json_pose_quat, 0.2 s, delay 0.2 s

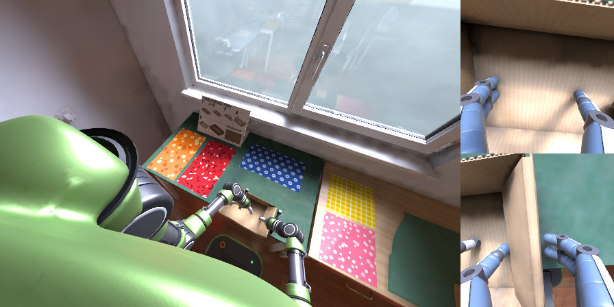R 349 -97 24, 21 5 -98, -2 -100 -6, 53, tips 0 -52 146, 12 18 145, -12 18 144. L 363 88 18, 1 0 -100, -2 -100 0, 120, tips 0 69 147, 12 -68 147, -12 -68 147. Base. Camera 93 31 1010, 50 25 -82, 45 -89 0
{"right": {"position": [0.349, -0.097, 0.024], "rotation": [0.028, -0.994, 0.014, -0.105], "gripper": 0.053, "thumb": [0.000, -0.052, 0.146], "index": [0.012, 0.018, 0.145], "middle": [-0.012, 0.018, 0.144]}, "left": {"position": [0.363, 0.088, 0.018], "rotation": [0.001, -1.000, 0.008, -0.003], "gripper": 0.120, "thumb": [0.000, 0.069, 0.147], "index": [0.012, -0.068, 0.147], "middle": [-0.012, -0.068, 0.147]}, "base": [0.000, 0.000, 0.000]}

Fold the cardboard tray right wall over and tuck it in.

{"right": {"position": [0.350, -0.097, 0.022], "rotation": [0.018, -0.994, 0.015, -0.106], "gripper": 0.052, "thumb": [0.000, -0.050, 0.147]}, "left": {"position": [0.361, 0.089, 0.009], "rotation": [0.000, -1.000, 0.010, 0.000], "gripper": 0.104, "thumb": [0.000, 0.068, 0.144], "index": [0.012, -0.066, 0.146], "middle": [-0.012, -0.066, 0.146]}}
